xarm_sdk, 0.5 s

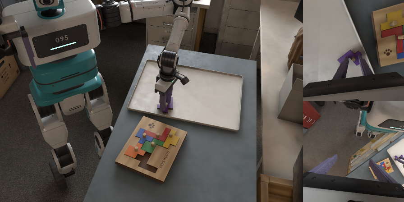R 312 -203 405, 0 0 -100, 0 100 0, 128. L 366 341 27, -1 0 -100, 50 -86 0, 40. Base. Camera 1134 -173 1023, -59 34 -73, 48 87 2
right.set_servo_cartesian([312.1, -203.4, 405.1, 180.0, 0.0, -180.0])
right.set_gripper_position(850)
left.set_servo_cartesian([365.6, 340.6, 27.0, -179.9, 0.5, 30.3])
left.set_gripper_position(268)
base.move(0.0, 0.0, 0.0)

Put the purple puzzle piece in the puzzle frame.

left.set_servo_cartesian([365.9, 340.5, 26.6, -180.0, 0.4, 30.3])
left.set_gripper_position(28)
base.move(0.1, 0.0, 0.0)
